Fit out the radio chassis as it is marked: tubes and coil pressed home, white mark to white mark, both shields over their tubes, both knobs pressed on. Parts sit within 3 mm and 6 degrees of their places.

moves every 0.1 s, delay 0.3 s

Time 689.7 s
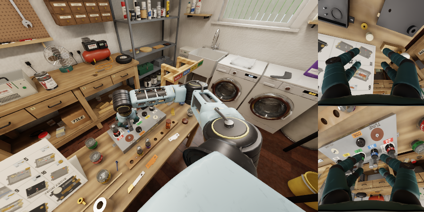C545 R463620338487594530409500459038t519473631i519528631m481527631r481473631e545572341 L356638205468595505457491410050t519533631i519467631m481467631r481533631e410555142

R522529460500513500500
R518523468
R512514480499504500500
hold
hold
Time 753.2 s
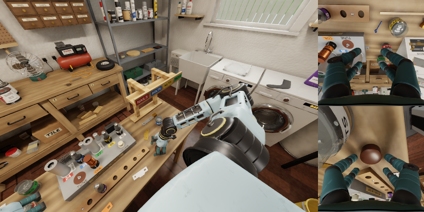C545 R500664321469594490528500404058t518463631i519537631m481537631r481463631e581569330 L397625250476594523431500427042t518529631i519471631m481472631r481529631e401576161

Rt500512500i500488500m500488500r500512500
Rt500512500i500488500m500488500r500512500
Rt500512500i500488500m500488500r500512500
Rt500499500i500501500m500488500r500513500
Rt500502499i500498499m500497500r500503499
Rt500512497i500482496m500488496r500513495
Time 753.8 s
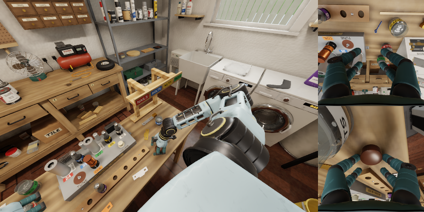C545 R500665321469594491528500404044t518471631i519531631m481529631r481471631e580569330 L397625250476594523431500427042t518529631i519471631m481472631r481529631e401576161

Rt500523493i500467489m500476489r500525488
R500498499t500528489i500458482m500468482r500532482
R500486499i500458481m500477486r500523486
R498472499t500529489i500455480m500481489r500518489
R493455497t500528489i500456480
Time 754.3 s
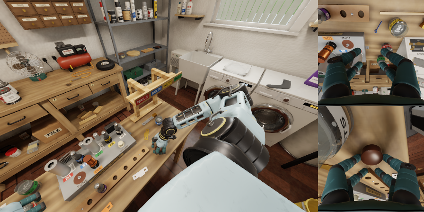C545 R500665321469594491528500404041t518473631i519531631m481512628r481489627e580569330 L397625250476594523431500427042t518529631i519471631m481472631r481529631e401576161

R485444494
R474440490
R462443486
R452450482
R445458479
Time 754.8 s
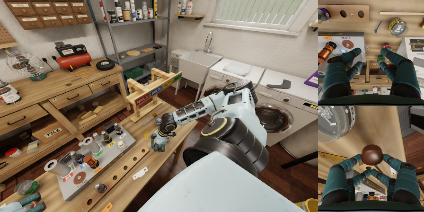C545 R498653321469594491528500404040t518475630i519531631m481506625r481495625e582564329 L397625250476594523431500427042t518529631i519471631m481472631r481529631e401576161

R440465477e444538518
R437471476e434538516
R435475474e426534512
R435479473 L501500499
R434481472
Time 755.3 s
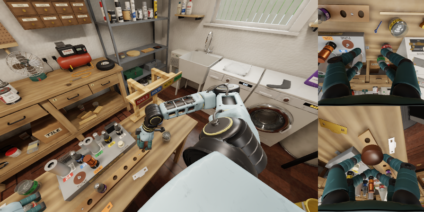C545 R480634314469595491528500404040t518475630i519531631m481506625r481495625e571572334 L397625250476594523431500427042t518529631i519471631m481472631r481529631e401576161

R434483471
R434485471
R434487470
R435489470
R435493469
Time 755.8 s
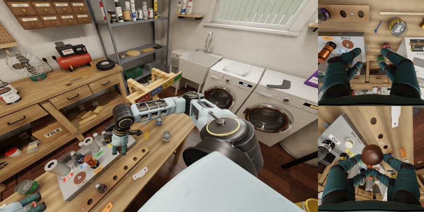C545 R453625304469595490528499404040t518475630i519531631m481505625r481495625e541584337 L397625250476594523431500427042t518529631i519471631m481472631r481529631e402576161

R435497470
R435503469
R438513470
R443525472
R454540477
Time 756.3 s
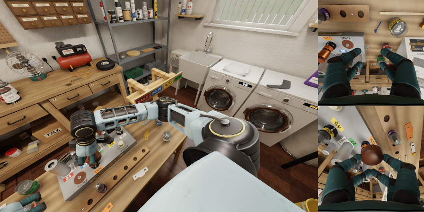C545 R426622292470595490528499404040t518475630i519531631m481505625r481495625e511585328 L398625250476594523431500427042t518529631i519471631m481472631r481529631e402576161

R466550483
R480552490
R491546496
R498533499
R501521501
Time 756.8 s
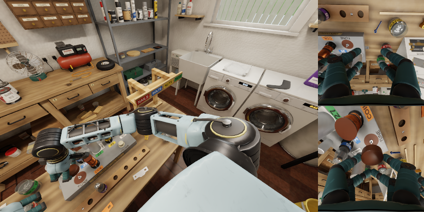C545 R404632282470595490529499404040t518475630i519531631m481505625r481495625e493585313 L398625250476594523431500427042t518529631i519471631m481472631r481529631e402576162

R502512501
R502507501
hold
hold
hold
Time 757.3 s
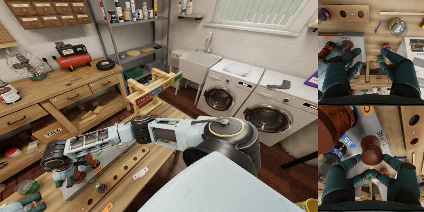C545 R401645280469595491528500404040t518475630i519531631m481505625r481495625e492589307 L398625250476594523431500427042t518529631i519471631m481472631r481529631e402576162

hold
hold
hold
R502499501
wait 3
R502500501499500500500
R502501502498500500500
R502503502
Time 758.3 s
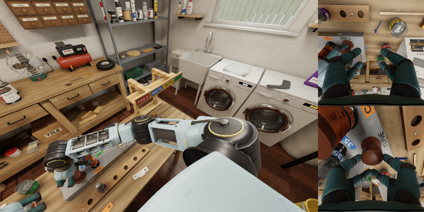C545 R401646281469595491528500404040t518475630i519531631m481505625r481495625e492589307 L398625250476594523431500427042t518529631i519471631m481472631r481529631e402576162

R502506501
R502508501499500500500
R502508500
R501507500t500527490i500456479
R501506499
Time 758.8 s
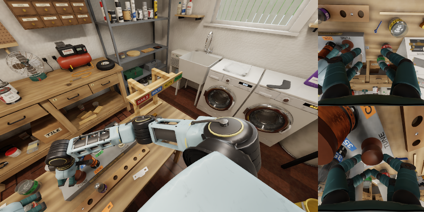C545 R401648281469594489528498404040t518475630i519531631m481505625r481495625e493589307 L398625250476594523431500427042t518529631i519471631m481472631r481529631e402576161

R501504500
R502502500
hold
hold
hold
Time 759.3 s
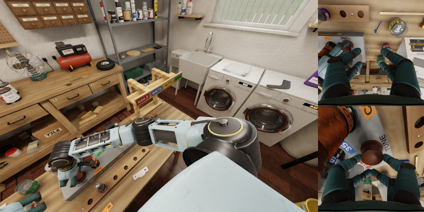C545 R401651281469594488528498404040t518475630i519531631m481505625r481495625e493590306 L398625250476594523431500427042t518529631i519471631m481472631r481529631e402576162

R502503500t500536483i500445465m500471477r500529477
R502508500t500538481i500443461m500469474r500531474
R502514500
R502517500i500443460
R502515500
R502513500t500539479i500444463
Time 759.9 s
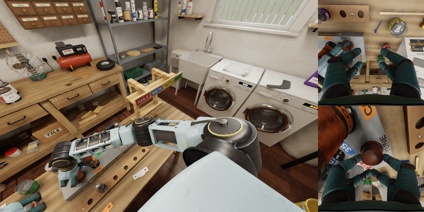C545 R401652281469594488528498404039t518475630i519531631m481505625r481496625e493591306 L398625250476594523431500427042t518529631i519471631m481472631r481529631e402576162

R502504501
R502496501
R502494501
hold
hold
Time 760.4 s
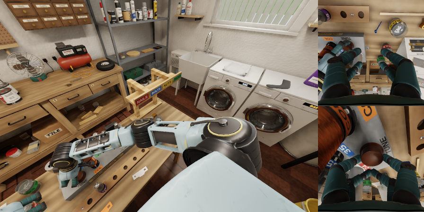C545 R400653282469594489528498404039t518475630i519530631m481505625r481496625e491591305 L397625250476594523431500427042t518529631i519471631m481472631r481529631e401576162

hold
hold
hold
R502500500t501521493i500466488m500482489r500517489
R502501500t500499500i500499500m500501500r500501500
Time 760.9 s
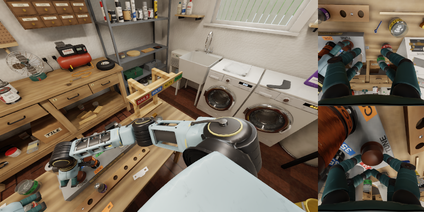C545 R401652281469594489528498404039t518475630i519531631m481505625r481496625e493591306 L398625250476594523431500427042t518529631i519471631m481472631r481529631e402576162

Rt500498500i500502500m500502500r500498500
R502499500t500496500i500503500m500504500r500496500
R501492500t500490500i500509500m500517503r500482503
R501484499t500488500i500510499m500522504r500477504
R501482498t500494501i500506500m500521504r500478505
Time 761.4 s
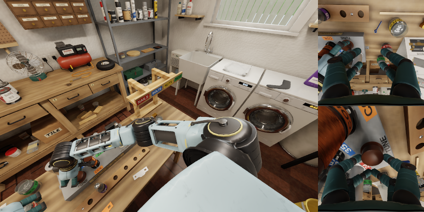C545 R401652281469594489528498404044t518473630i519533631m481508626r481494626e493591306 L398625250476594523431500427042t518529631i519471631m481472631r481529631e402576162

R502485497t500500501i500498500m500514503r500485503
Ri500494500m500508501r500491501
Ri500494500r500495501
hold
Rm500502500
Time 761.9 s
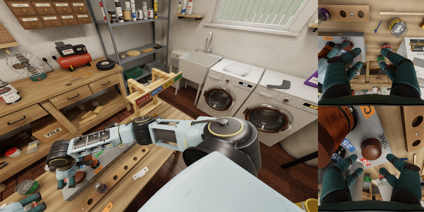C545 R401648281469594489528498404062t518463631i519541631m481530630r481470630e493590307 L398625250476594523431500427042t518529631i519471631m481472631r481529631e402576162

Rr500499500
hold
Rt501505500i500495500m500495500r500505500
hold
Rt500505500i500495500r500505500
Rt500505500i500495500m500495500r500505500
Rt500505500i500495500m500495500r500505500
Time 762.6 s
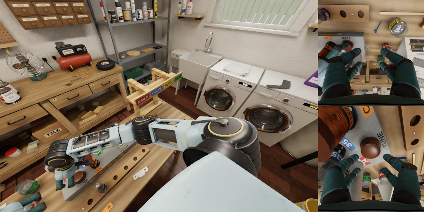C545 R401647281469594489528498404050t518467631i519534631m481533631r481467631e493590307 L398625250476594523431500427042t518529631i519471631m481472631r481529631e402576162

Rt500506500i500495500m500495500r500505500
Rt500506500i500495500m500495500r500505500
Rt500506500i500495500m500495500r500505500
Rt500506500i500495500m500495500r500505500
Rt500506500i500495500m500495500r500505500
